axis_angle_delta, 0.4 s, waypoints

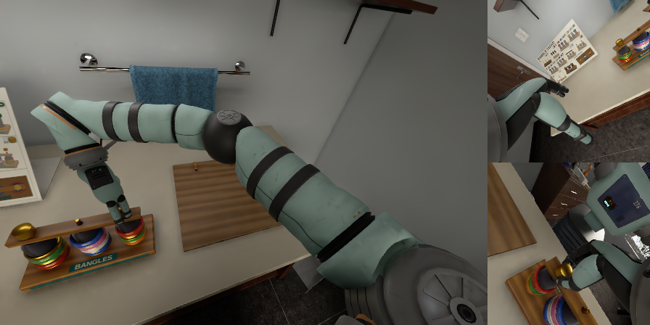R 505 -19 136, 0 0 -100, -100 -6 0, 19, tips 13 22 105, 18 55 105, 3 53 105. L 337 401 305, 0 0 -100, -100 0 0, 81, tips 13 10 103, 18 -89 104, 3 -90 105. Base. Head -37 31. Camera 189 -50 522, 55 -52 -66, -58 -80 14

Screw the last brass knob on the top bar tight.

right position: 0.1 -0.3 0.1; rotation: 0.70 0.21 -0.69 0.1; gripper: 1.9; thumb: 0.0 -0.1 0.0; index: 0.0 0.1 0.0; middle: 0.0 0.1 0.0
left position: 0.0 -0.1 0.0
base: 0.0 0.0 0.0
head: 0.1 0.0
